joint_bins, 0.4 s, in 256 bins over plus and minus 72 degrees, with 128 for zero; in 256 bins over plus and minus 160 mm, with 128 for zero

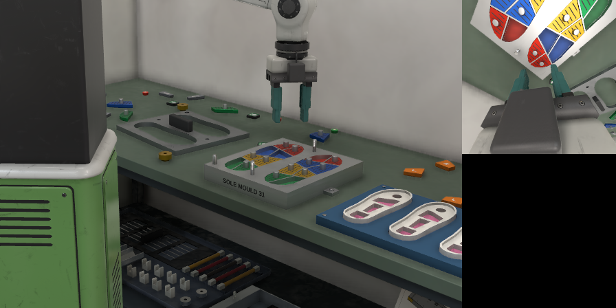R joints 8 65 104 96 -66 -78 61, 505 -375 99, -6 -1 -100, -17 98 0, 48. Torso joints 468. Base. Camera -972 -242 531, 94 -1 -33, 0 -100 1

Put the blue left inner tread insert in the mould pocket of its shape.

138 133 122 99 123 131 145 129 128 128 128 128
